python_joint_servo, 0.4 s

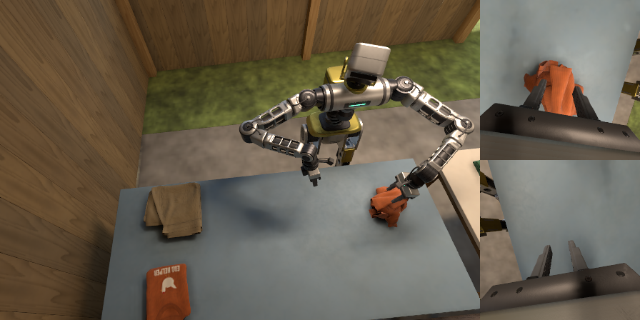R joints 60 71 -59 131 -98 82 -36, 360 -224 215, 17 21 -96, 98 4 18, 32. L joints 77 44 -85 98 -89 74 -40, 457 133 160, -1 -30 -95, -100 3 0, 52. Torso joints 474. Base. Camera 934 -557 1426, -52 0 -85, 11 99 -6
right.servo_j([1.040, 1.240, -1.033, 2.289, -1.703, 1.426, -0.634])
right.gripper.move(0.032)
left.servo_j([1.336, 0.768, -1.479, 1.704, -1.549, 1.285, -0.697])
left.gripper.move(0.052)
torso.move(0.474)
base.move(0.000, 0.000, 0.000)

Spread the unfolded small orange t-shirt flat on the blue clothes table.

left.servo_j([1.328, 0.713, -1.538, 1.764, -1.668, 1.291, -0.545])
